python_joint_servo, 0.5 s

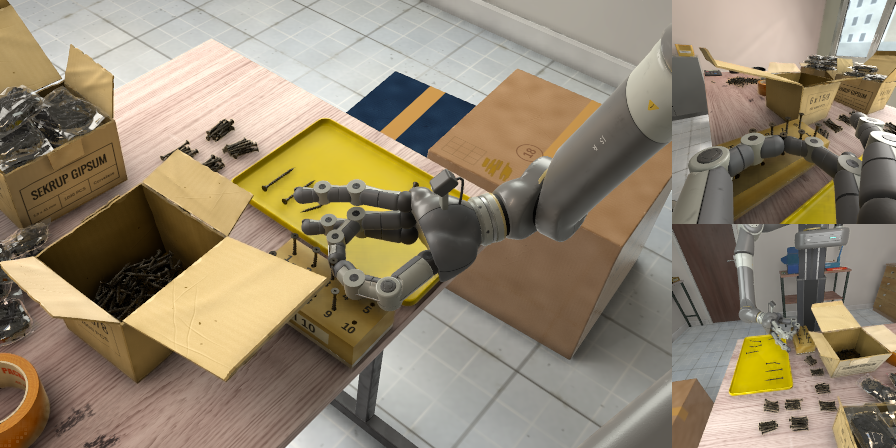R joints 54 96 18 72 24 87 -96, 557 -80 816, 36 92 -17, 93 -36 1, 0, tips 0 -12 158, 30 95 176, 0 8 160, -30 95 176. Torso joints 912. Camera 107 292 1487, 54 -44 -72, -61 -79 4
arm.servo_j([0.938, 1.671, 0.309, 1.259, 0.416, 1.522, -1.669])
arm.gripper.move(0.000)
arm.move_thumb(0.000, -0.012, 0.158)
arm.move_index(0.030, 0.095, 0.176)
arm.move_middle(0.000, 0.008, 0.160)
arm.move_ring(-0.030, 0.095, 0.176)
torso.move(0.912)

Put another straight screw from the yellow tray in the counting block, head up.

arm.servo_j([0.936, 1.678, 0.308, 1.251, 0.417, 1.520, -1.669])
arm.move_thumb(0.000, -0.011, 0.157)
arm.move_middle(0.000, 0.007, 0.160)
